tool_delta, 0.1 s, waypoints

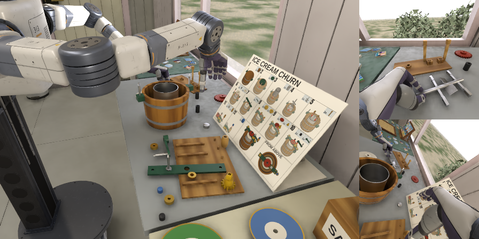R 95 329 761, 0 100 0, 38 0 92, 96, tips 15 -12 123, 21 106 124, 4 106 125, -13 107 122, -28 104 102. L -71 557 1248, 38 83 -42, -77 3 -64, 0, tips 17 -34 124, 16 -53 125, 6 -44 65, -10 -41 58, -21 -41 52. Base. Camera 1341, 0 53 85, 100 0 0

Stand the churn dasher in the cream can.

R500500499500500500500t500500500i500500500r500500500 L508499492500491501501t500490497i502509497m500499498r499499499l500499499 B500500499
